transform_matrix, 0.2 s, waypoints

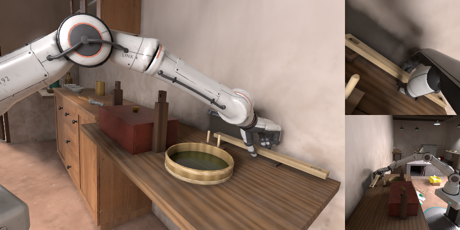R 775 -524 23, 32 -13 -94, 87 -35 34, 52, tips 22 61 175, 30 134 178, 6 135 178, -14 57 94, -30 55 85. Base. Camera -16 -585 307, 85 47 -22, 50 -86 8
matrix: 0.367 0.874 0.318 0.775 0.930 -0.345 -0.125 -0.524 0.001 0.342 -0.940 0.023; gripper: 0.052; thumb: 0.022 0.061 0.175; index: 0.030 0.134 0.178; middle: 0.006 0.135 0.178; ring: -0.014 0.057 0.094; little: -0.030 0.055 0.085
base: 0.000 0.000 0.000

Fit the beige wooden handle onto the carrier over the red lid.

matrix: 0.367 0.892 0.264 0.762 0.930 -0.351 -0.105 -0.519 -0.001 0.284 -0.959 0.025; gripper: 0.048; index: 0.030 0.128 0.179; middle: 0.006 0.133 0.178; ring: -0.014 0.057 0.093
